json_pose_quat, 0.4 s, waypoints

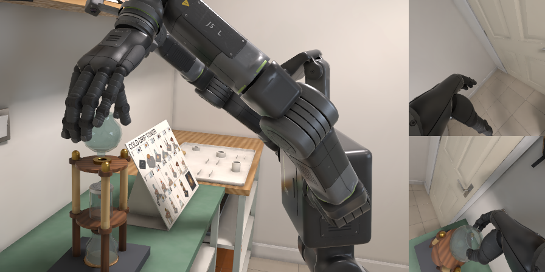R 596 96 408, 2 0 -100, 94 34 2, 47, tips 15 13 124, 23 74 126, 6 75 125, -10 43 56, -22 42 51. L 520 482 466, 0 0 -100, -47 -88 0, 96, tips 15 12 123, 21 -106 124, 4 -106 125, -13 -107 122, -28 -104 102. Base. Camera 400 1077 597, -5 -97 -23, -100 3 6
{"right": {"position": [0.596, 0.096, 0.408], "rotation": [0.009, 0.574, 0.819, 0.007], "gripper": 0.047, "thumb": [0.015, 0.013, 0.124], "index": [0.023, 0.074, 0.126], "middle": [0.006, 0.075, 0.125], "ring": [-0.010, 0.043, 0.056], "little": [-0.022, 0.042, 0.051]}, "left": {"position": [0.520, 0.482, 0.466], "rotation": [0.001, -0.970, 0.244, -0.001], "gripper": 0.096, "thumb": [0.015, 0.012, 0.123], "index": [0.021, -0.106, 0.124], "middle": [0.004, -0.106, 0.125], "ring": [-0.013, -0.107, 0.122], "little": [-0.028, -0.104, 0.102]}, "base": [0.000, 0.000, 0.000]}

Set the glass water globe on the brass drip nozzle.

{"right": {"position": [0.596, 0.095, 0.408], "rotation": [0.009, 0.574, 0.819, 0.006], "gripper": 0.032, "thumb": [0.016, 0.032, 0.121], "index": [0.022, 0.065, 0.124], "middle": [0.006, 0.066, 0.123], "ring": [-0.011, 0.043, 0.056]}, "left": {"position": [0.520, 0.482, 0.467]}}
